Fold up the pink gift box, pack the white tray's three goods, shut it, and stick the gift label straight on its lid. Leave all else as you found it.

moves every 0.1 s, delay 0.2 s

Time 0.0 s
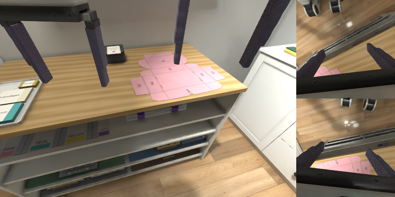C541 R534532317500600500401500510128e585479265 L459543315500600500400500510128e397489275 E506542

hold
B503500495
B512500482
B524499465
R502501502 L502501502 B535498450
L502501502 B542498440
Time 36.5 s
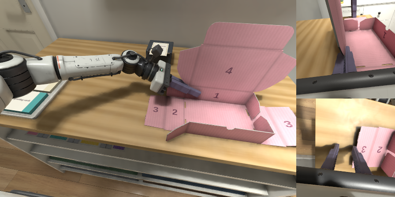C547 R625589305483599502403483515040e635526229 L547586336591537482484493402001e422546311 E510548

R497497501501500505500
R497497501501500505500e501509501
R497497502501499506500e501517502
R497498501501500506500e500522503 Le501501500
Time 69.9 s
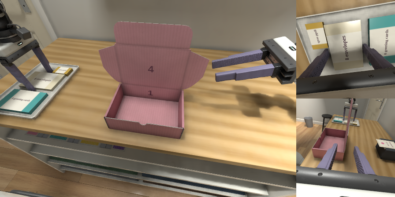C547 R547556329407534515516500599050e629547248 L388592361500600500484500401103e382520286 E510548

hold
L500500500500500500497
hold
L500500500500500500497
hold
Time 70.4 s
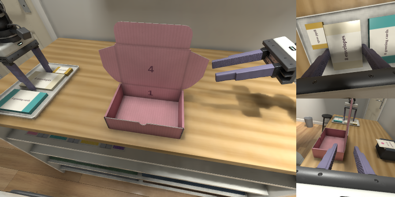C547 R547556329407534515516500599050e629547248 L388592361500600500484500401095e382520286 E510548

L500498500500500500497
L500496499
L500487499500500500497
L500476499
L506469494
L516466485e495486489
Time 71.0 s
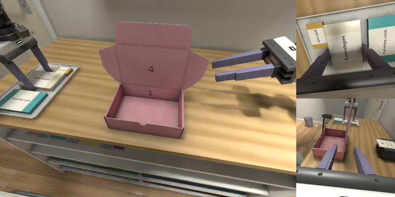C547 R547556329407535515516500599050e629547248 L388589361500600500484500401095e382519286 E510548

L526471476
L534482469
L539491465500500499500
L540495463
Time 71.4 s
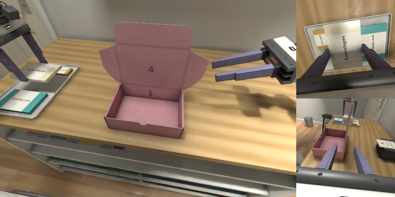C547 R547556329407534515516500599050e629547248 L395576355500600501484501401095e380514281 E510548

L541496463
L542497465500500500500e496498492
L543497467e500494497
L546497469e504492503
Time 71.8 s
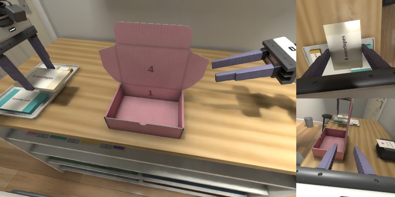C547 R547556329407534515516500599050e629547248 L412572339500600501484501401095e375516274 E510548

L548498473e509488509
L550498477e514484514
L553499482e520480519
L554500487e527477523
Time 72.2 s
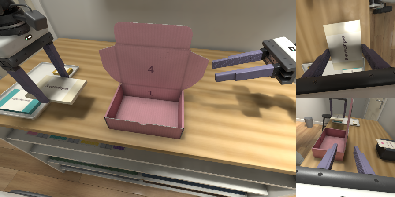C547 R547556329407535515516500599050e629547248 L432571326499600502484502401095e376512275 E510548

L555500491
L556500492
L556501493
L556501494e543483523
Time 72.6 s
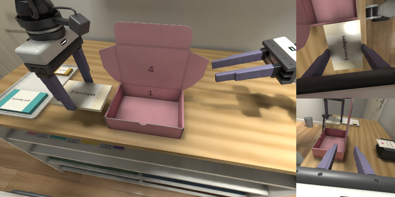C547 R547556329407535515516500599050e629547248 L451571320499600502484502401095e388502285 E510548

L556502496e545485521
L556505498e547490520
L551507501e544495517
L542507503e537499513
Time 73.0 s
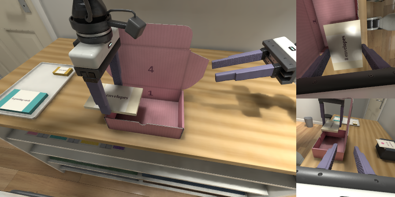C547 R547556329407535515516500599050e629547248 L478571317499600502484501401095e407495295 E510548

L528505503
L512502501
L503500501
hold
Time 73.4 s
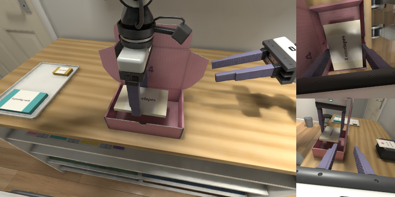C547 R547556329407535515516500599050e629547248 L496574318499600501484501401095e424493301 E510548

L500500500501500499500
hold
hold
L504506503499501500500
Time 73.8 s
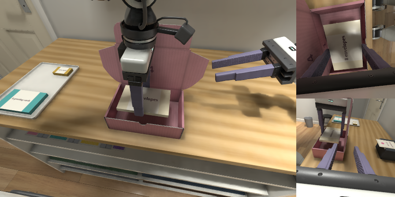C547 R547556329407534515516500599050e629547248 L497574318500600502484502401095e424494301 E510548

L507513506
L505522504
L501528501
L500531500
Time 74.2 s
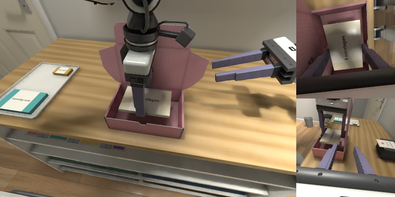C547 R547556329407535515516500599050e629547248 L498576319500600501483502401095e426495303 E510548

L500530500
L500521500e503505503
L500511500
hold
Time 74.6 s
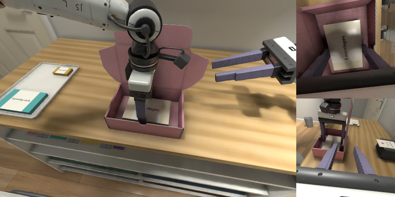C547 R547556329407535515516500599050e629547248 L499589319500600501483501401095e427501306 E510548

hold
hold
L500500500501500500508
hold
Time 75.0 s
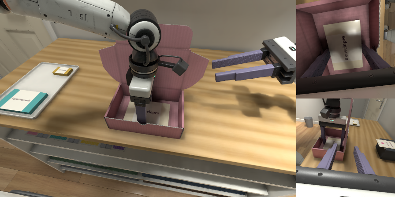C547 R547556329407534515516500599050e629547248 L499592319500600501483501401095e428501306 E510548

L500500500500500500500
hold
hold
hold
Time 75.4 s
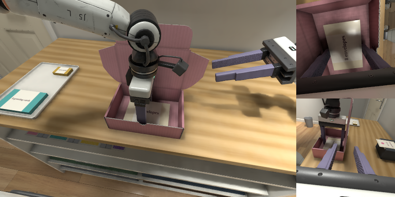C547 R547556329407534515516500599050e629547248 L499592319500600502483502401099e428501306 E510548

L500492500
L500478500
L496463500
L490453499
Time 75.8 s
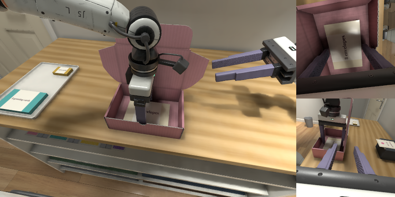C547 R547556329407534515516500599050e629547248 L499589319500600502483502401103e428500306 E510548

L476458497
L457474496e459493482
L445489498e449502480
L441496502e449510479
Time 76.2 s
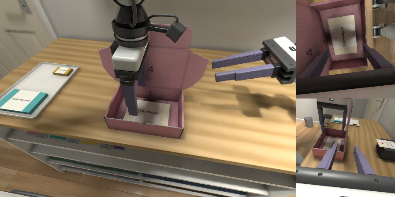C547 R547556329407534515516500599050e629547248 L491572319501600502483502401103e420494301 E510548

L441499506e452515478
L441500509e456518476
L441502509499500501500e460520475
L441502510e464522475
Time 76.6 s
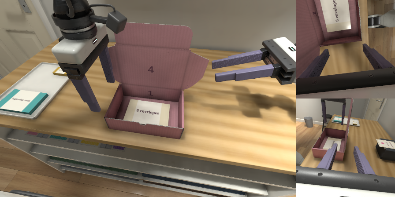C547 R547556329407534515516500599050e629547248 L465570320501600502483502401103e398498291 E510548

L441502510e468523475
L441504510e472523475
L441505511
L441505511
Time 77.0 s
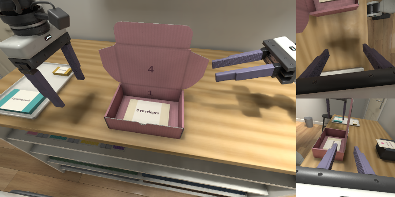C547 R547556329407534515516500599050e629547248 L440570324501600501483502401103e381508279 E510548

L440506510
L440506510
L441509510499500502500
L442513510
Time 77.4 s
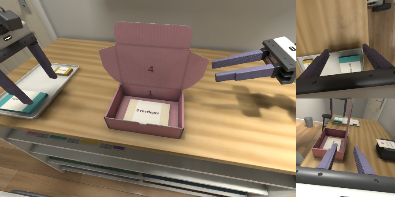C547 R547556329407534515516500599050e629547248 L414573328502600501483501401103e371519269 E510548

L449517508
L459519506500499501500
L473515505
L488508503
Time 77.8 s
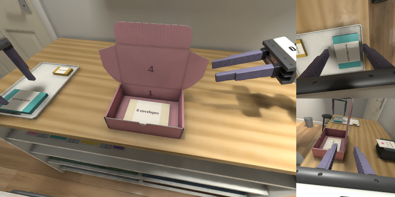C547 R547556329407534515516500599050e629547248 L394577331501600500483500402103e368526262 E510548

hold
L500500500
hold
L500503503501500500500
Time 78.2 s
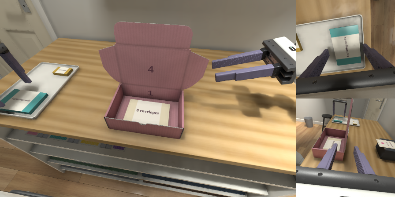C547 R547556329407534515516500599050e629547248 L387581333501600500483500401103e367528261 E510548

L500507509503500500500
L500511514505500499500
L500512515506500499500
L500512511505499499500
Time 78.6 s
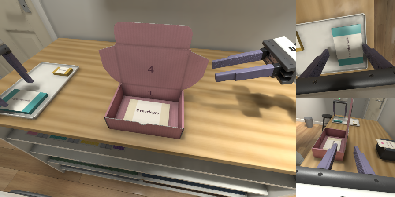C547 R547556329407534515516500599050e629547248 L387583334500600502483502401103e367528261 E510548

L500511505
L500508502
L500505501
L501505504
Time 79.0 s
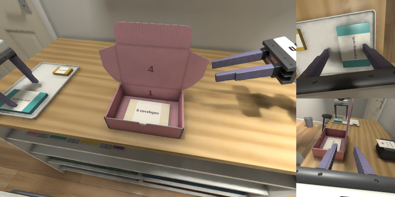C547 R547556329407534515516500599050e629547248 L387588339502600508484509402103e367529261 E510548

L502504508
L501504508
L500503504
L499501501
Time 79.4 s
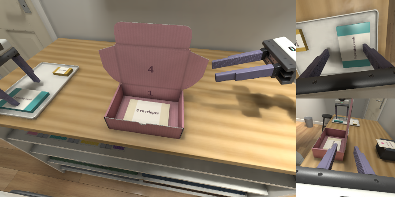C547 R547556329407534515516500599050e629547248 L387588341501600507484508402103e367528263 E510548

L499497501
L498494493499500500500
L497493480494500501500
L497495478493500502500
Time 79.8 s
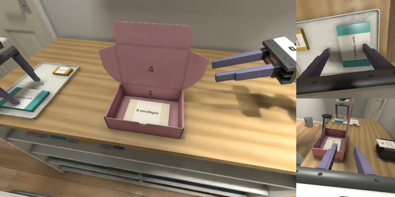C547 R547556329407535515516500599050e629547248 L387588341502600507484508402103e368528264 E510548

L498498488496500501500
hold
hold
hold
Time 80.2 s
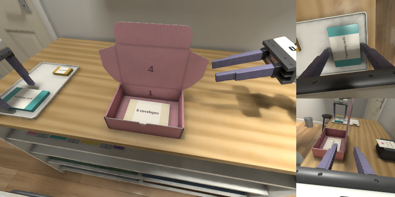C547 R547556329407534515516500599050e629547248 L386586334500600500484500401103e367528262 E510548

L501505500
L501509501500501500500
L501510501
L500510501
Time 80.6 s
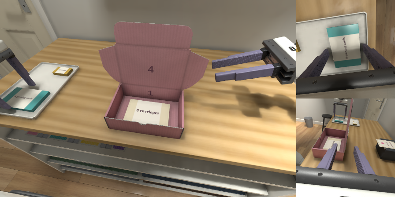C547 R547556329407534515516500599050e629547248 L386587334500600500484500401103e367529262 E510548

L500509500
L500507500
hold
L500501500
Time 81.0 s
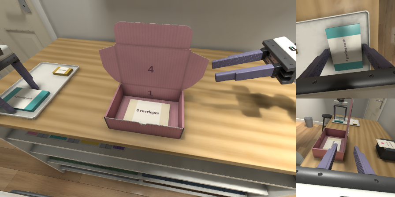C547 R547556329407535515516500599050e629547248 L386591335500600500483500401103e367529262 E510548

hold
hold
L500500500500500500497
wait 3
L500500500500500500497
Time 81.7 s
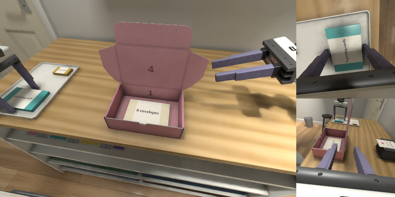C547 R547556329407534515516500599050e629547248 L386592335500600500483500401103e367529262 E510548

hold
L500500500500500500497
hold
L500500500500500500497
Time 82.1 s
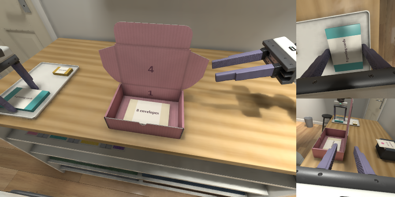C547 R547556329407534515516500599050e629547248 L386592335500600500483500401097e367529262 E510548

hold
L500500500500500500497
hold
L500498500500500500497
L500495499
L500487499500500500497
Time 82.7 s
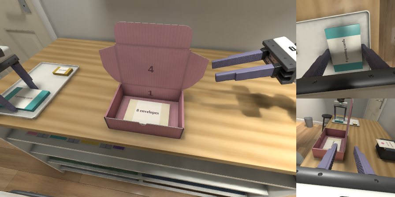C547 R547556329407534515516500599050e629547248 L386592335500600500483500401092e367529262 E510548

L500476499
L508467498
L522464495e503487504
L536470492
